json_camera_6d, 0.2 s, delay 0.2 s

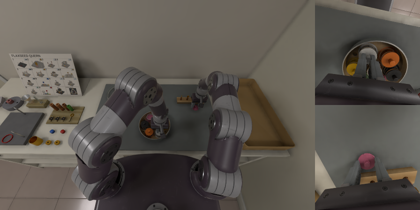R 278 8 916, 0 57 82, -100 2 -1, 38. L 13 155 768, 0 57 82, -100 -1 1, 13. Base. Head 0 55. Camera 792, 0 -57 -82
{"right": {"position": [0.278, 0.008, 0.916], "rotation": [0.024, 0.822, -0.570, -1.000, 0.020, -0.014], "gripper": 0.038}, "left": {"position": [0.013, 0.155, 0.768], "rotation": [-0.013, 0.822, -0.569, -1.000, -0.009, 0.010], "gripper": 0.013}, "base": [0.000, 0.000, 0.000], "head": [0.000, 0.959]}

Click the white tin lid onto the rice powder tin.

{"right": {"position": [0.279, 0.007, 0.917], "rotation": [0.024, 0.821, -0.571, -1.000, 0.019, -0.014], "gripper": 0.038}, "left": {"position": [0.011, 0.160, 0.774], "rotation": [-0.013, 0.821, -0.571, -1.000, -0.008, 0.010], "gripper": 0.000}, "base": [0.000, 0.000, 0.000], "head": [0.000, 0.959]}
